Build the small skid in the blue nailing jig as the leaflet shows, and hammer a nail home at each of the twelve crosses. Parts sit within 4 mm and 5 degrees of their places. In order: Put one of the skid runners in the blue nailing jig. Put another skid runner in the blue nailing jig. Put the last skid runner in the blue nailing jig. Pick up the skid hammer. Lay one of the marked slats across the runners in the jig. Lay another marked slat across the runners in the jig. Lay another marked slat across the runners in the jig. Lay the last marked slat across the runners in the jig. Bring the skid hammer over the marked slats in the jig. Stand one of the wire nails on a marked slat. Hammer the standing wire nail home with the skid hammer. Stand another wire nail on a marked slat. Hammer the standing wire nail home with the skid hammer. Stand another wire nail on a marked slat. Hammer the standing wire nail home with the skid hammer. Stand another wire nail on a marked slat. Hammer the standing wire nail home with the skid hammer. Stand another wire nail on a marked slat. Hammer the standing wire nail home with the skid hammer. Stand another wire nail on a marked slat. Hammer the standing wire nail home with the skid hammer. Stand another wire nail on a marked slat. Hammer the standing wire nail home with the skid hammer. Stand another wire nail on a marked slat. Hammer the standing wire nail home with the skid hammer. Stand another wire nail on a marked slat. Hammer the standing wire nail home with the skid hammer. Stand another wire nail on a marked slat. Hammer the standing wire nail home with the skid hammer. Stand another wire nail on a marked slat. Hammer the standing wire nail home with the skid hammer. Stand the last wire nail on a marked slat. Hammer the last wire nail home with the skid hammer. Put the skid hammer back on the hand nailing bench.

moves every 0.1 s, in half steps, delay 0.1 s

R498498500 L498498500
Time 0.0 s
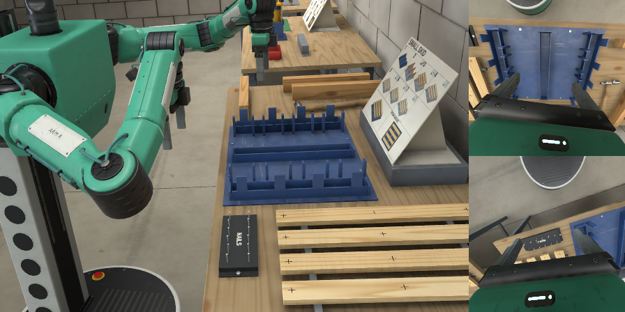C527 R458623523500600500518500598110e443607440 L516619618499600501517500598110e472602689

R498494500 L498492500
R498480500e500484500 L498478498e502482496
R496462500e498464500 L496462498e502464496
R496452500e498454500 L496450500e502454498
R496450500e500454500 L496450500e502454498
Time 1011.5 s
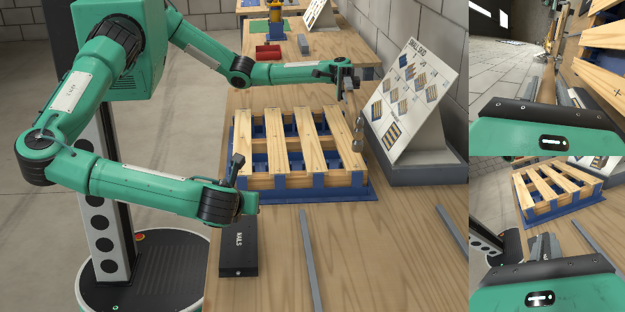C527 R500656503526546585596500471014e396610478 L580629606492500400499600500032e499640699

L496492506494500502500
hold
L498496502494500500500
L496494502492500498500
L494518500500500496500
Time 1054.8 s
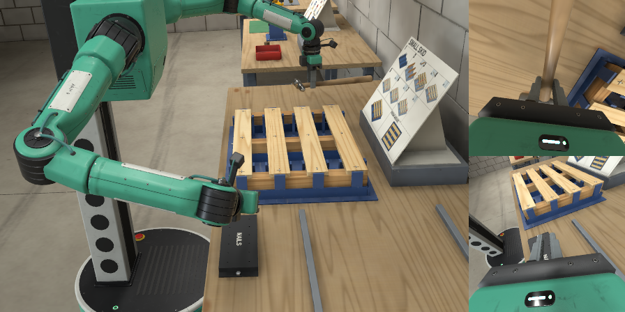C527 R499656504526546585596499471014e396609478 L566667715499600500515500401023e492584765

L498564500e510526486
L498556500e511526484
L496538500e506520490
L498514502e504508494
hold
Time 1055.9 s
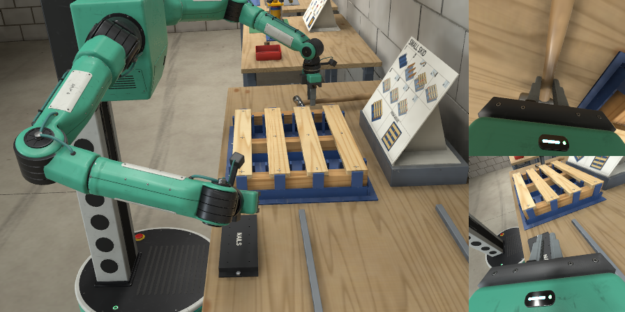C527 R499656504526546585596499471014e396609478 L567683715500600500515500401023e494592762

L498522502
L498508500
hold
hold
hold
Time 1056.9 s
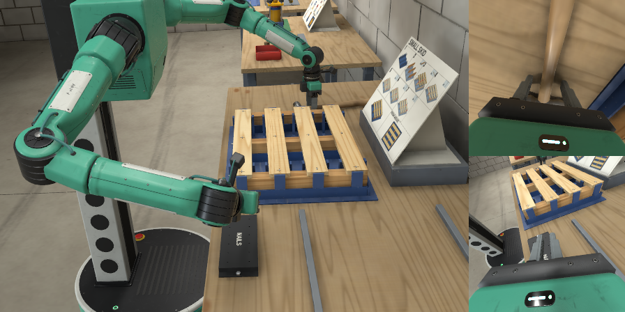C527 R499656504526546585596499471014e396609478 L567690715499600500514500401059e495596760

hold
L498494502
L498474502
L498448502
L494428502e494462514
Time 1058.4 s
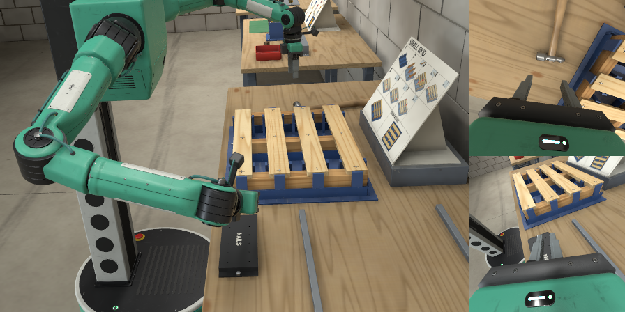C527 R499656504526546585596499471014e396609478 L549652715500600500514500401059e480578776

hold
hold
hold
L498500500
hold
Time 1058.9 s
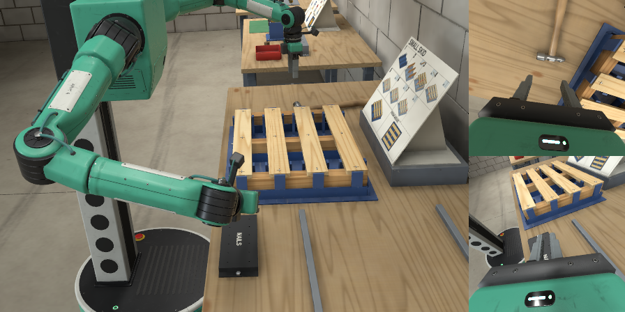C527 R499656504526546585596499471014e396609478 L549652716499600500514500401059e480578776

hold
hold
hold
hold
hold
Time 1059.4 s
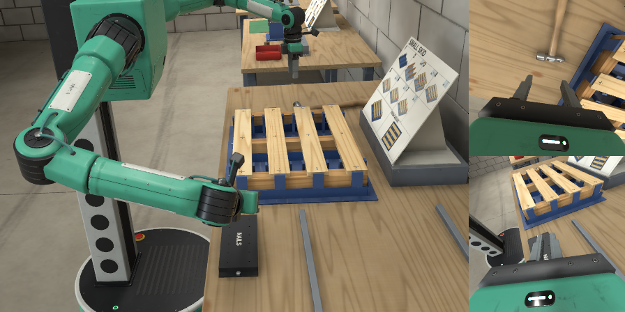C527 R499656504526546585596499471014e396609478 L549652715499600500514500401059e480578776

done
